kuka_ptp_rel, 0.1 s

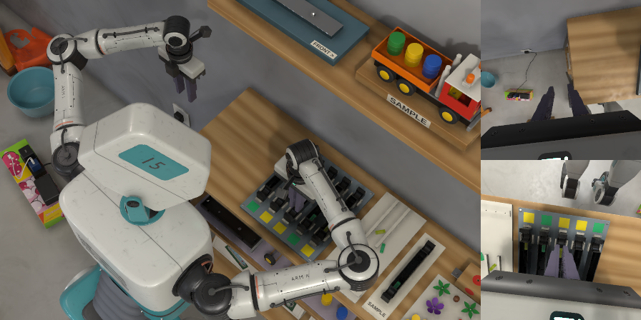R joints 99 39 -93 109 97 -90 -112, 424 -149 53, -1 0 -100, -3 100 0, 8. L joints 101 56 -82 104 100 -105 -129, 438 281 132, 0 0 -100, 3 -100 0, 35. Torso joints 247. Base. Camera -254 -656 1734, 35 37 -86, 70 -71 -2

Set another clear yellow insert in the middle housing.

R: PTP_REL {A1 -0.04, A2 0.09, A3 -0.03, A4 0.03, A5 -0.05, A6 0.05, A7 -0.06}
R: GRIP(5.7)
